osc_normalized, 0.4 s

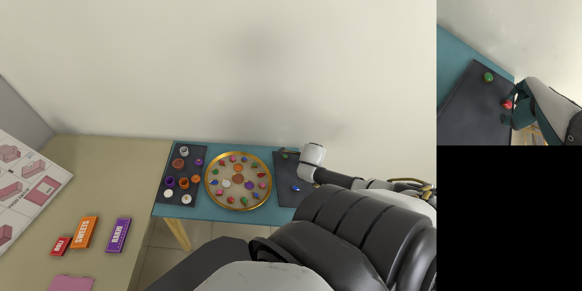R 231 -649 821, -15 -10 -98, 58 -82 0, 23, tips 15 21 125, 15 73 125, 7 44 74, -10 40 66, -21 39 59. Base. Head -36 50. Camera 52 -52 1547, 52 -37 -77, -58 -81 0

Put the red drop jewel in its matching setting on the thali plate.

[-0.018, -0.095, -0.008, 0.003, -0.013, -0.027, 0.54, 0.000, 0.000, 0.000, 0.000, 0.000, 0.000, 0.000, 0.000, 0.000, 0.000, 0.000, 0.000, 0.000, 0.000, 0.000, 0.000, 0.000, 0.000, 0.000, 0.000]
